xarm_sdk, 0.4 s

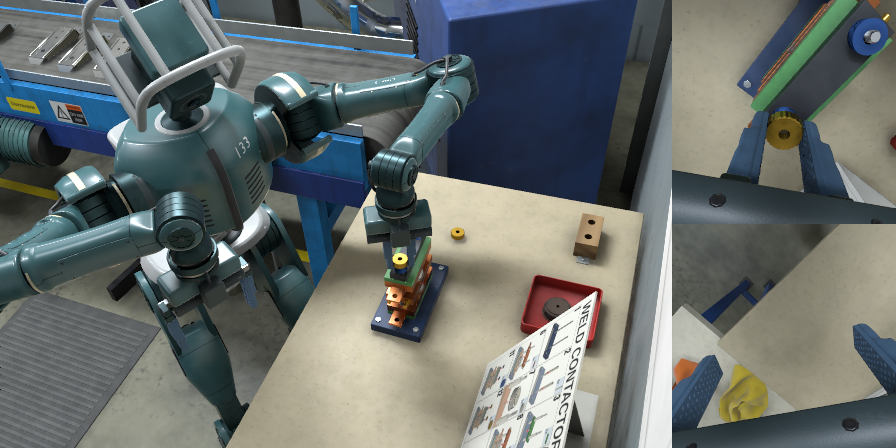R 385 -158 276, 0 0 -100, 0 100 0, 110. L 399 188 167, 0 0 -100, 54 84 0, 27. Base. Camera 1063 -327 1076, -62 37 -69, 59 80 -11
right.set_servo_cartesian([385.4, -157.8, 276.5, 180.0, 0.0, -180.0])
right.set_gripper_position(850)
left.set_servo_cartesian([398.7, 188.4, 166.9, 179.9, 0.2, 147.2])
left.set_gripper_position(208)
base.move(0.0, 0.0, 0.0)

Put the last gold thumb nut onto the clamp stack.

left.set_servo_cartesian([398.7, 188.4, 167.4, 179.9, 0.2, 147.2])
left.set_gripper_position(336)
base.move(-0.1, 0.0, 0.0)
